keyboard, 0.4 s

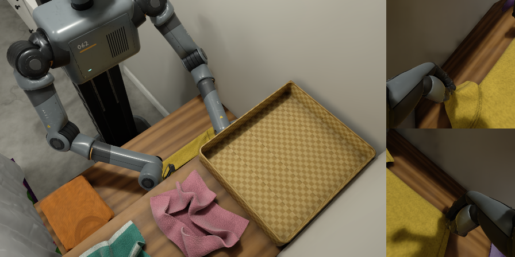R -32 1190 293, 6 100 -6, 64 -9 -76, 2, tips 16 39 121, 24 58 126, 6 57 125, -13 52 121. L 228 1160 435, 5 100 -8, -32 9 94, 0, tips 17 -52 118, 24 -56 124, 6 -54 123, -13 -50 121. Base. Camera 2010, 2 87 49, 100 -2 0

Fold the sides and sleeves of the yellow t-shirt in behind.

R> d2 f1 s1 i1 j1 z18 thumb 0 -6 1 index 0 6 0 middle 0 5 0 ring -1 7 0
